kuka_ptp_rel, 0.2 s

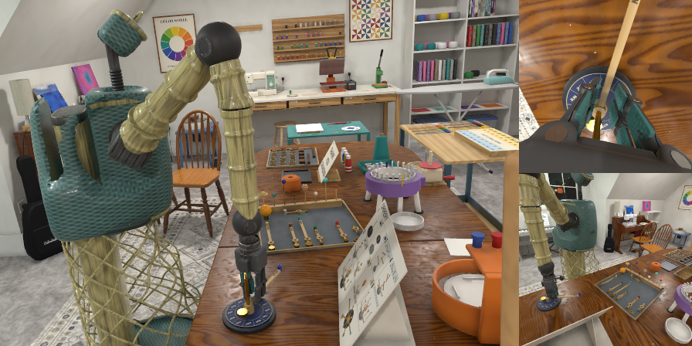R joints 143 37 -39 129 -50 0 -47, 361 -585 822, 1 0 -100, 72 -70 1, 26. Torso joints 678. Base. Camera 132 -1646 1560, 24 92 -32, 96 -27 -8

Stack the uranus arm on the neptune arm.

PTP_REL {A1 3.86, A2 -1.07, A3 -0.12, A4 1.21, A5 0.08, A6 -3.12, A7 -0.04}
